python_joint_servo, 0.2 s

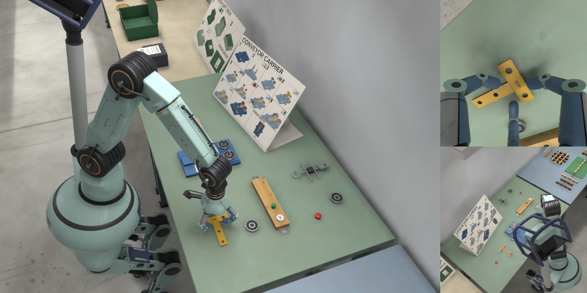R joints 45 11 120 11 42 -82, 267 -276 13, -1 1 -100, 88 48 0, 47, tips 0 -32 132, 27 16 132, -27 16 133. Torso joints 176. Base. Camera 45 -961 1105, 23 66 -72, 94 -33 0
arm.servo_j([0.779, 0.199, 2.095, 0.200, 0.730, -1.423])
arm.gripper.move(0.047)
arm.move_thumb(0.000, -0.032, 0.132)
arm.move_index(0.027, 0.016, 0.132)
arm.move_middle(-0.027, 0.016, 0.133)
torso.move(0.176)
base.move(0.000, 0.000, 0.000)

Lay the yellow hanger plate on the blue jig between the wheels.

arm.servo_j([0.777, 0.210, 2.102, 0.203, 0.712, -1.426])
arm.gripper.move(0.043)
arm.move_thumb(0.000, -0.030, 0.132)
arm.move_index(0.024, 0.014, 0.131)
arm.move_middle(-0.024, 0.014, 0.131)
